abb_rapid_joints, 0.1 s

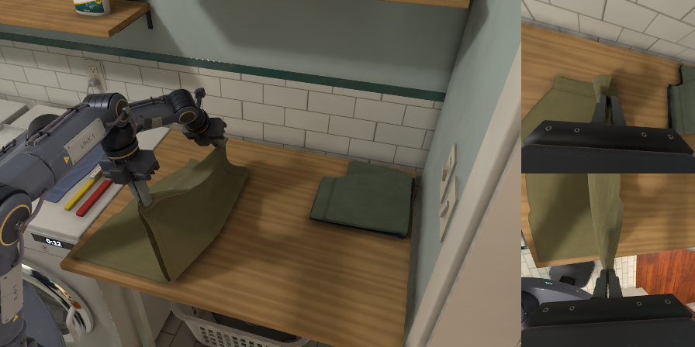R joints -42 23 -11 82 -23 86 3, 441 -87 258, 9 -15 -98, 51 -84 18, 3. L joints -21 66 -12 30 -26 61 55, 773 87 158, 54 12 -83, 51 -84 20, 8. Torso joints 479. Base. Camera 157 -798 927, 51 58 -64, 75 -67 -1
T_ROB_R: MoveAbsJ [-42.0,23.2,-11.1,82.2,-22.9,86.4,3.2], vmax, fine, tool0;
T_ROB_R: g_MoveTo 3.3;
T_ROB_L: MoveAbsJ [-21.0,66.3,-12.5,29.6,-25.7,60.8,55.0], vmax, fine, tool0;
T_ROB_L: g_MoveTo 8.2;
Set_torso [478.6];
Set_base [0.0,0.0,0.0];

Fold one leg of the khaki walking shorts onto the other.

T_ROB_R: MoveAbsJ [-44.0,23.6,-10.7,83.8,-23.8,85.7,6.1], vmax, fine, tool0;
T_ROB_R: g_MoveTo 5.8;
T_ROB_L: MoveAbsJ [-20.7,63.6,-12.4,35.5,-25.6,56.3,56.3], vmax, fine, tool0;
T_ROB_L: g_MoveTo 7.3;
Set_base [0.0,-0.2,0.0];
